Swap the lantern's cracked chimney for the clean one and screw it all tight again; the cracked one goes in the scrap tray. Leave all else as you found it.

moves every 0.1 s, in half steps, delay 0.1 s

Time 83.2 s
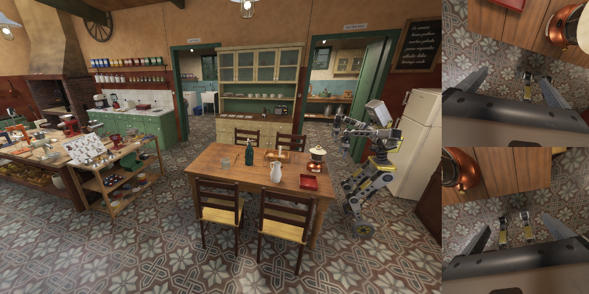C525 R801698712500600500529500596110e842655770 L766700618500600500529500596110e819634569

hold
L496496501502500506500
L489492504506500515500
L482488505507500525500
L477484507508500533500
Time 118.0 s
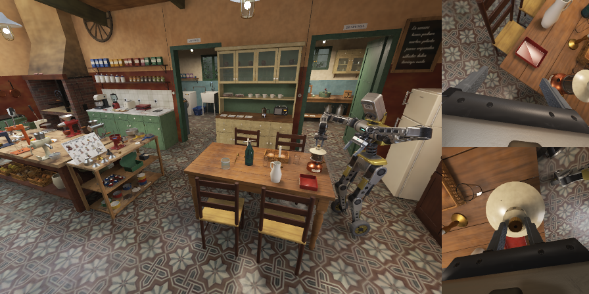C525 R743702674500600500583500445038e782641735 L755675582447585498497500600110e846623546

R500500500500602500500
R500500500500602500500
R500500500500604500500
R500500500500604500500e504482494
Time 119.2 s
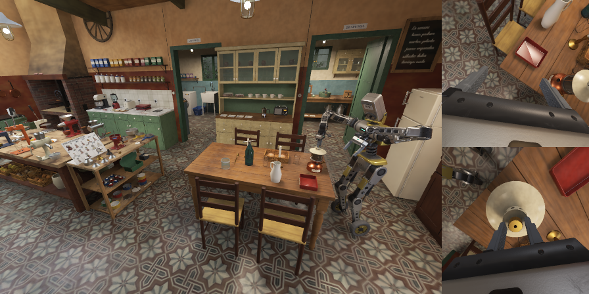C525 R744702674500600500426500433038e784634733 L755674582447585498497500600110e846623546

hold
hold
hold
R500498500500492500500
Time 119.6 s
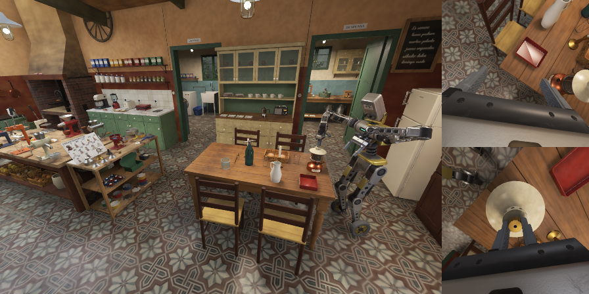C525 R744702674500600500426500433026e784634733 L755674582447585498497500600110e846623546

R500498500500456500490
R500496500500418500500
R500496500500400500500
R500496500500398500500
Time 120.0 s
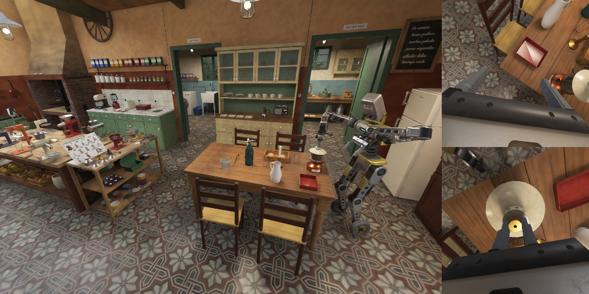C525 R744702674500600500469500405025e783637734 L755675582447585498497500600110e846623546

R500496500500398500500
R500496500500398500500e499506503
R500496500500396500500
R500496500500396500500
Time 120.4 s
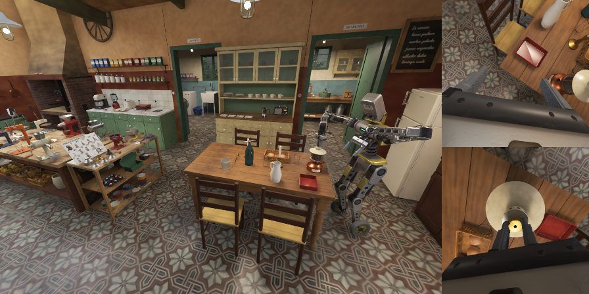C525 R744702674500600500544500410025e783639734 L755675582447585498497500600110e846623546

R500496500500398500500
R500496500500398500500
R500496500500396500500
R500496500500396500500
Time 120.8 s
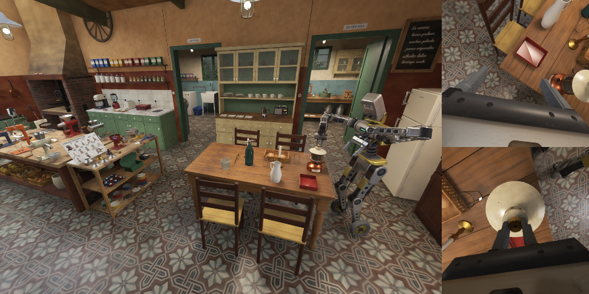C525 R744702674500600500594500467025e782642735 L755674582447585498497500600110e846623546

R500496500500398500500
R500494500500398500500e500500500
R500494500500396500500
R500494500500396500500
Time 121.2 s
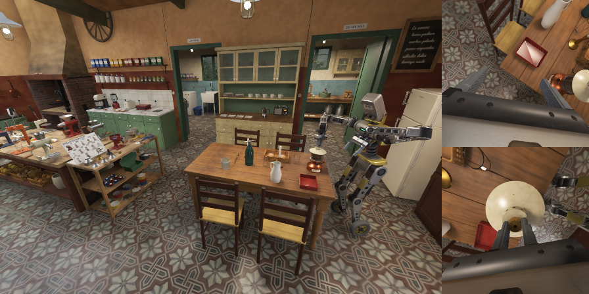C525 R744702674500600500591500542025e782644735 L755674582447585498497500600110e846623546

R498494501500398500500
R498494501500398500500
R498494501500396500500
R500496500500396500500
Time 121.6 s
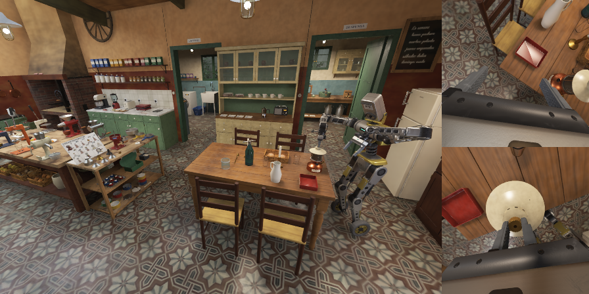C525 R743701674500600500535500594025e781646736 L755674582447585498497500600110e846623546

R502502499500398500500
R503502501500398500500
R501500502502396499500e499502498
R500500500502404499500
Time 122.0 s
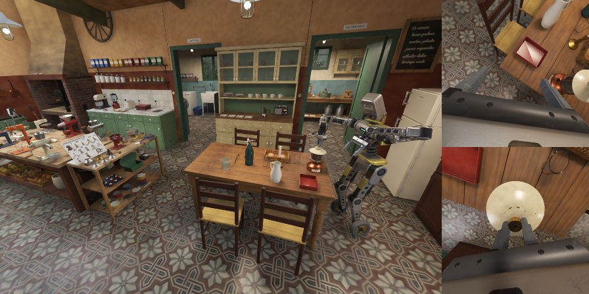C525 R744701674500600500459500591025e781647736 L755674582447585498497500600110e846623546

R500500500500440500500
hold
R500500500
hold
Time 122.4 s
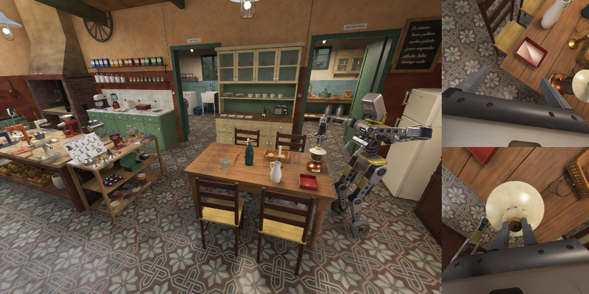C525 R743701674500600500437500577025e781648736 L755675582447585498497500600110e846623546

R502498499
R503484503
R506472511
R522478535500504500500
R538494561500508500500
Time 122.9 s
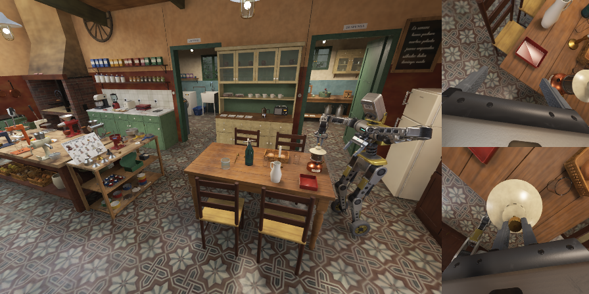C525 R746698678500600500438500578025e782646740 L755675582447585498497500600110e846623546

R547510578499510498500
R551522583499510498500
R553534583502512499500e544508588
R552540581502512499500
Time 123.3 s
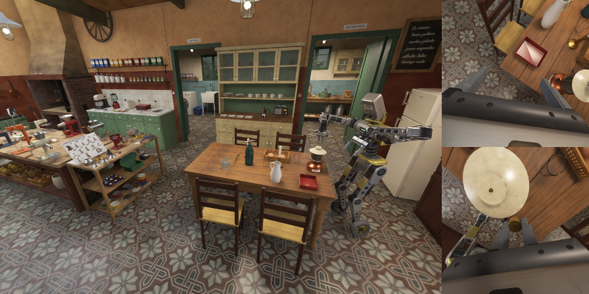C525 R757702695499600500444500583025e790647759 L755675582447585498497500600110e846623546

R549546578501510497500
R545554575499510498500
R543562569500510500500
R541568564500512500500
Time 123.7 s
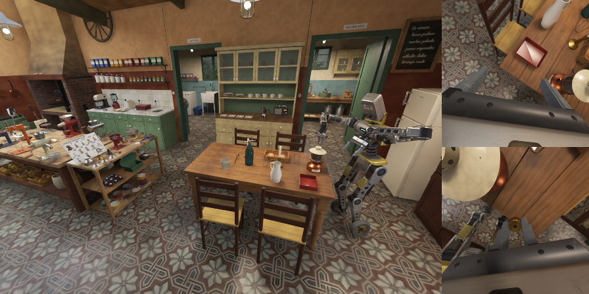C525 R767714712500600500451500587025e802653775 L755674582447585498497500600110e846623546

R534576556500512500500
R528584547502510499500
R522592535502510499500
R513596523500510500500e512530508
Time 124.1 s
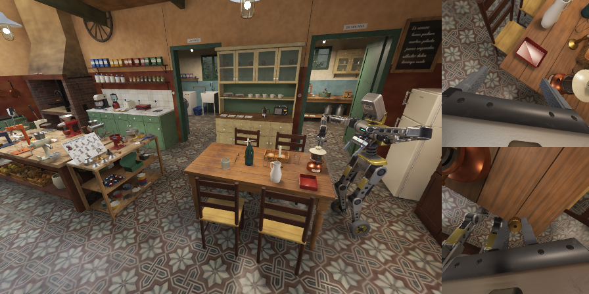C525 R773732722500600500458500591025e810661782 L755674582447585498497500600110e846623546

R507600512500510500500e496530495
R504602505500512500500
R500600500500512500500
R500596500499510503500
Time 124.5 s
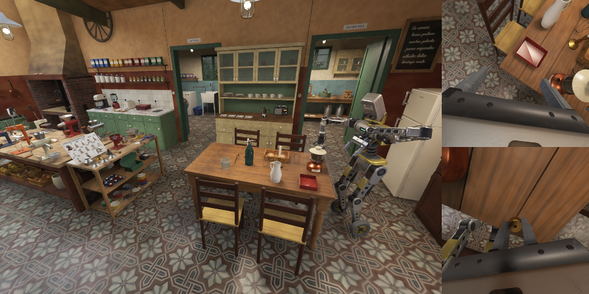C525 R774755724501600500466500594025e808669779 L755675582447585498497500600110e846623546

R500582500499506503500
R500562500500504500500
R500540500
R500524500500502500500
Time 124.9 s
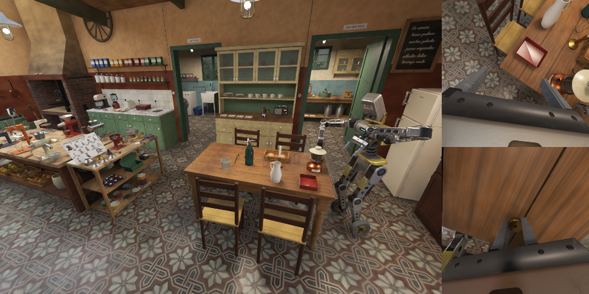C525 R774769724500600500470500595025e806676776 L755674582447585498497500600110e846623546

R500512500
hold
hold
R500500500500500500523
hold
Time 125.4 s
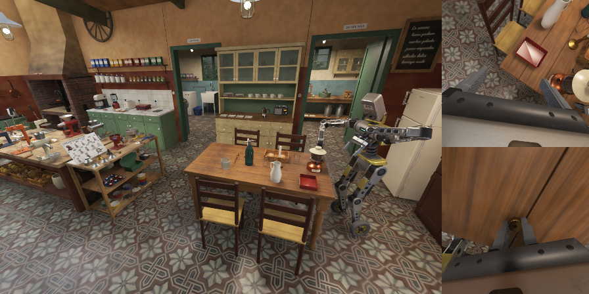C525 R774771724500600500470500595025e805677776 L755674582447585498497500600110e846623546

hold
hold
hold
hold
R500470500500500500532
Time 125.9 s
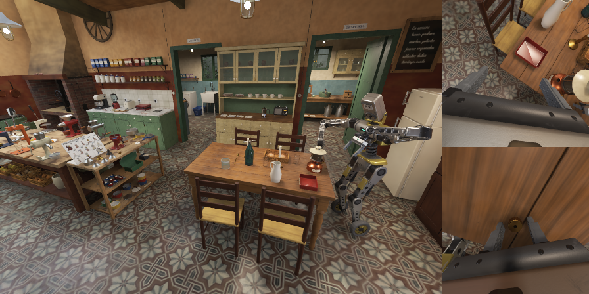C525 R774771724500600500470500595048e805677776 L755674582447585498497500600110e846623546

R500438500
R498416501
R499404498e512452519
R499400496
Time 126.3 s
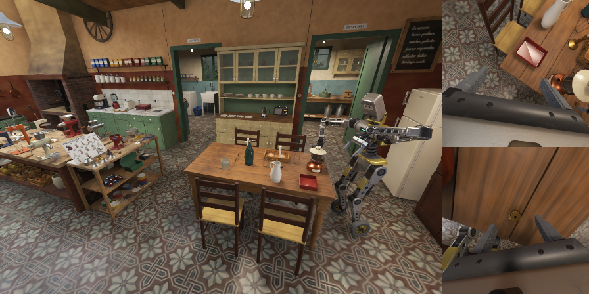C525 R774754723500600500470500595080e808668780 L755674582447585498497500600110e846623546

R495400493
R493400488
R489402483
R484404474
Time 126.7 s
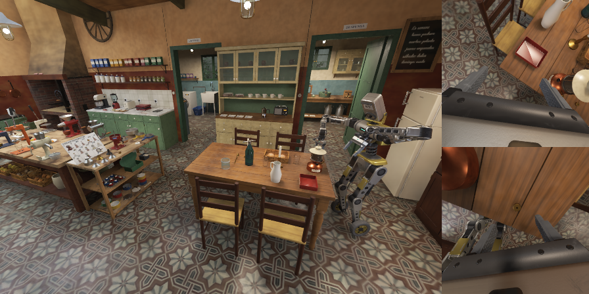C525 R773731721500600500470500596080e809660781 L755674582447585498497500600110e846623546

R479408467
R474414459
R468418450e460458462
R463426441
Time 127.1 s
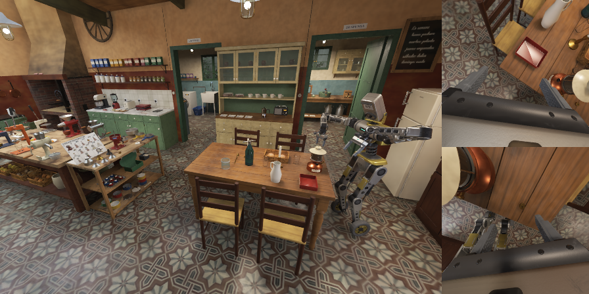C525 R767712712500600500470500595080e802653775 L755674582447585498497500600110e846623546

R459434436
R456446429
R452454424
R450466418
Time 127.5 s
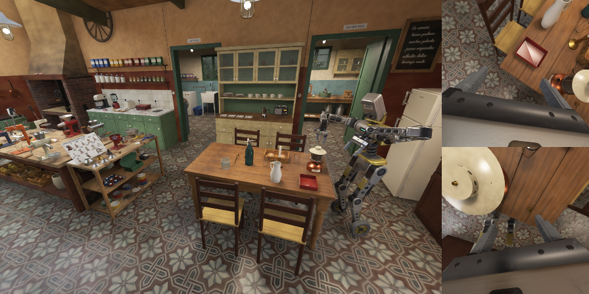C525 R758699697500600500470500596080e791646760 L755674582447585498497500600110e846623546

R449476417
R450488418
R452498424
R464510443
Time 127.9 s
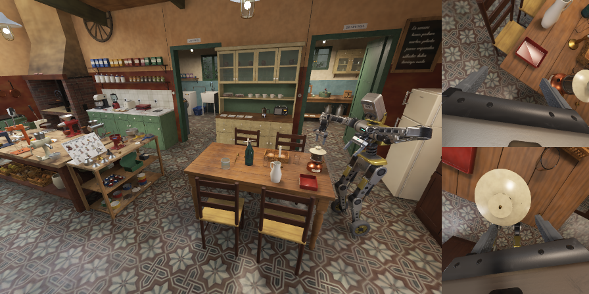C525 R747696679501600500470500595080e783645741 L755674582447585498497500600110e846623546

R476516464
R488512485
R496506495
R500502500
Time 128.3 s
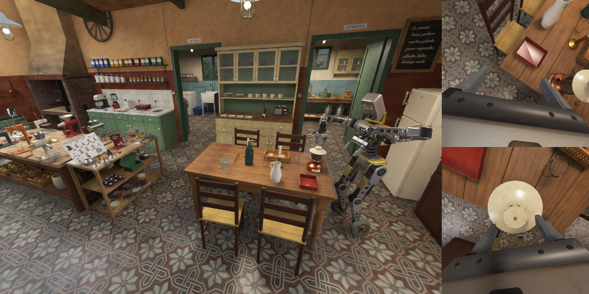C525 R744698674500600500470500595080e781646735 L755674582447585498497500600110e846623546

hold
hold
hold
R498522501500500500494
R498542501
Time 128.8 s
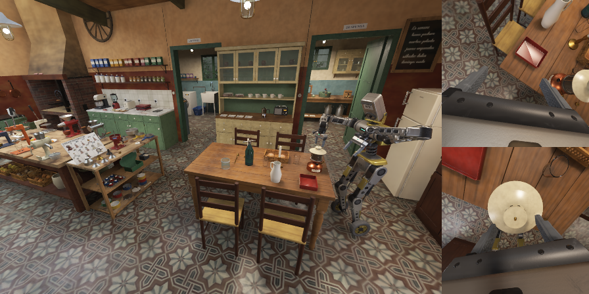C525 R744699674500600500470500595079e781647736 L755674582447585498497500600110e846623546

R500546500
R500536500
R500520500
R500506500
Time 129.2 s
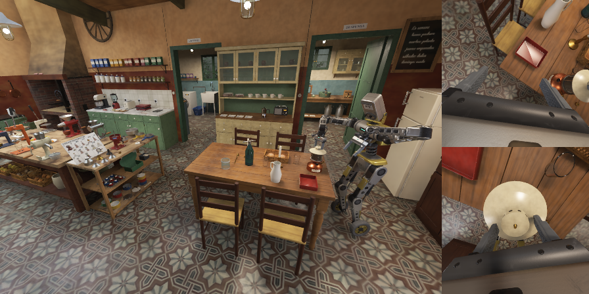C525 R743707674500600500470500595074e781651736 L755674582447585498497500600110e846623546

hold
R500500500500500500475
hold
hold
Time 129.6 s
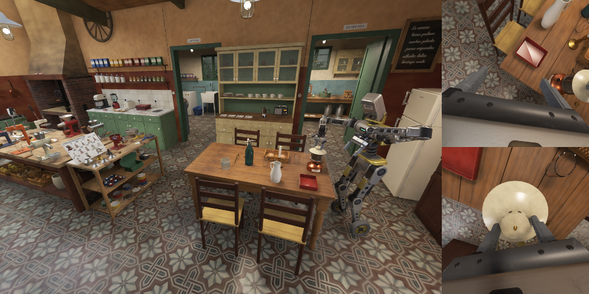C525 R743708674500600500470500595055e781651736 L755674582447585498497500600110e846623546

hold
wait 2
R500474500500500500490
R500448500
R500426500e504460494
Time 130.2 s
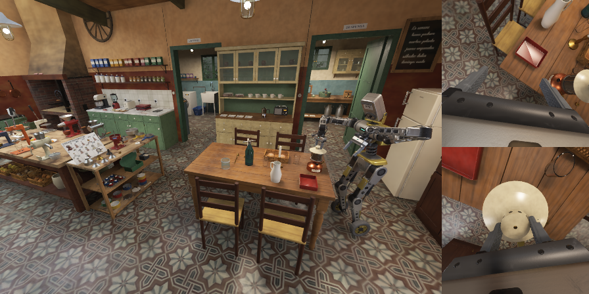C525 R743702674500600500470500595056e781648736 L755675582447585498497500600110e846623546

R501422504e507456497
R500438522500504500500
R497462544500508500500
R495484572500510500500
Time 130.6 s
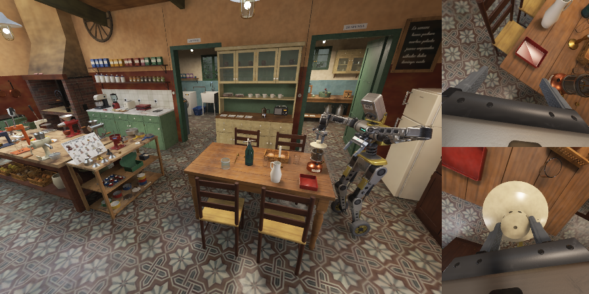C525 R743689679500600500473500596056e783642739 L755675582447585498497500600110e846623546

R494500592500512500500
R493514601500514500500
R493524601500516500500
R494532596502516499500
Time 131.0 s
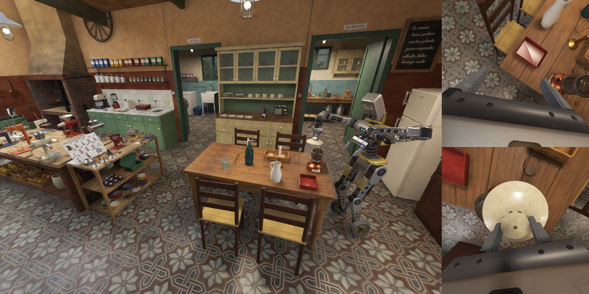C525 R742692700500600500483500599056e789644755 L755674582447585498497500600110e846623546

R494540592502514499500
R495550588500514500500e531520554
R495560583500516500500
R495568577500516500500
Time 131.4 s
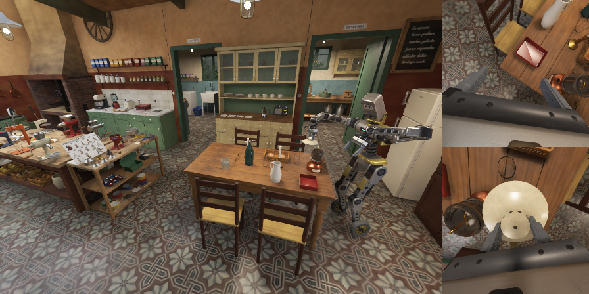C525 R741703720500600500495500600056e795649767 L755674582447585498497500600110e846623546

R496574568500514500500
R496582557500514500500
R497588548500514500500
R498592539500514500500
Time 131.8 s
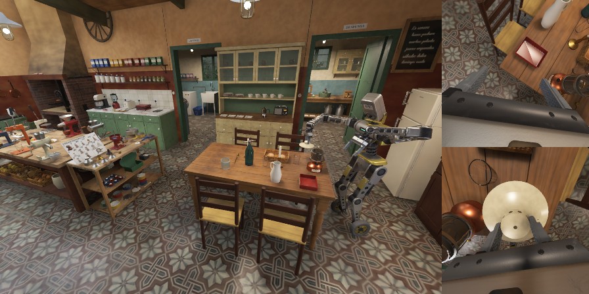C525 R740721733500600500506500600056e799657773 L755674582447585498497500600110e846623546

R499596530500516500500
R499598520501516502500
R500598511501514502500
R500598506500514500500e487536482
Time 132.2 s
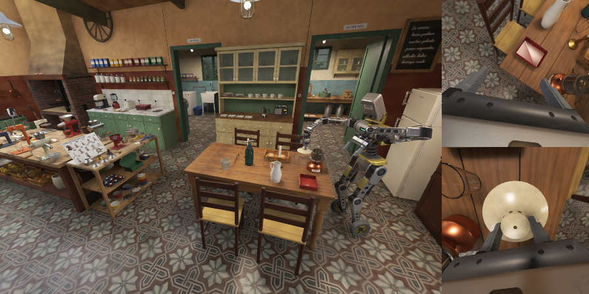C525 R739740737500600500516500599056e800664773 L755674582447585498497500600110e846623546

R501594502500514500500
R500576500500510500500
R500556500500506500500
R500536500
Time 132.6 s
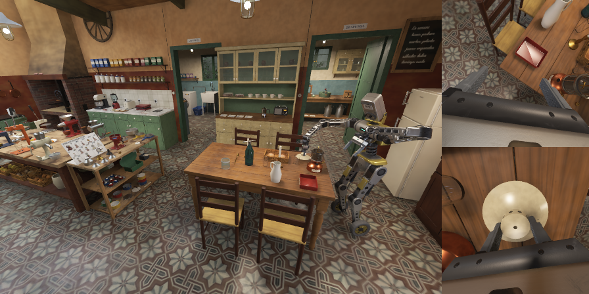C525 R739760738500600500525500597056e797673768 L755674582447585498497500600110e846623546

R500522500
R500510500
hold
hold
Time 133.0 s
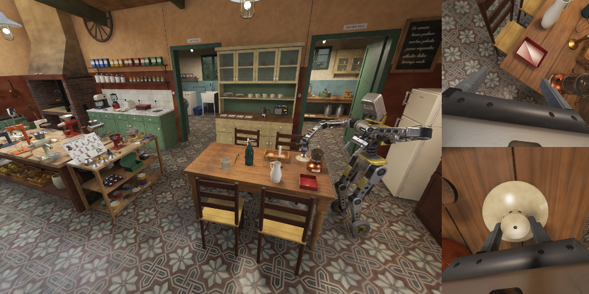C525 R739763738500600500525500597056e797675767 L755674582447585498497500600110e846623546

R500500500500500500521
hold
hold
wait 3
R500468500500500500534
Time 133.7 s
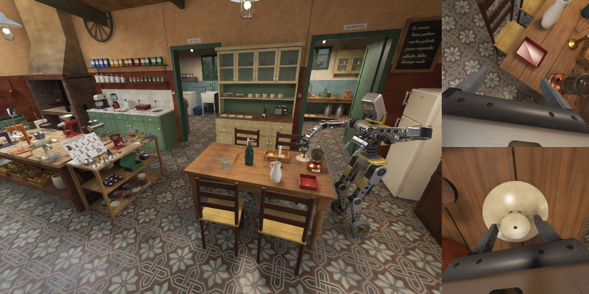C525 R739763738500600500525500597077e797675767 L755674582447585498497500600110e846623546

R500434500
R499410496
R500400489
R502394482
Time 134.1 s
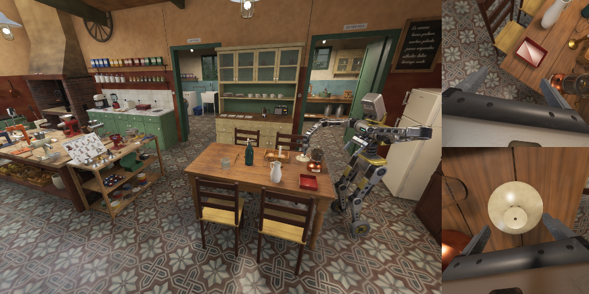C525 R739748737500600500525500597110e799667771 L755674582447585498497500600110e846623546

R503396475
R502400465
R502404454e489456487 Le502500499
R503410441
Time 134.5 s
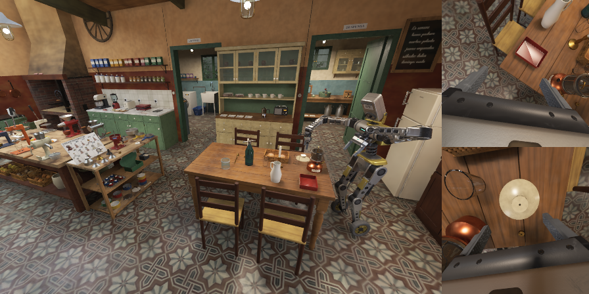C525 R740726731500600500525500597110e798658771 L755674582447585498497500600110e846623546

R505416434
R505426423
R505434417
R505444411
